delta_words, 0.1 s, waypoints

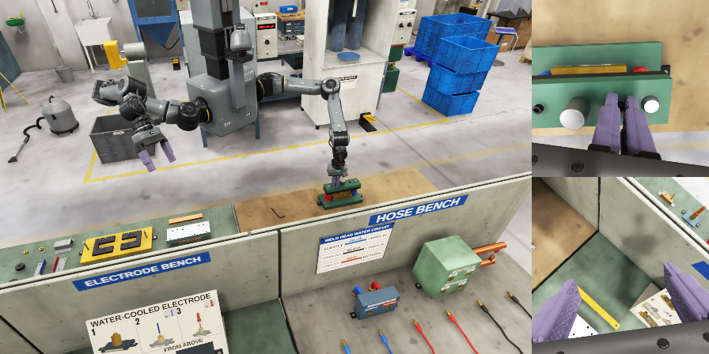R -388 628 885, 40 81 -43, -41 -26 -87, 94. L 347 1088 1296, 0 100 0, -100 0 -3, 9. Base. Camera 2072, -2 62 78, 100 3 0

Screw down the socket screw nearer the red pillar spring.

R right 1 L right 0 cw 26 close 9 B500500500
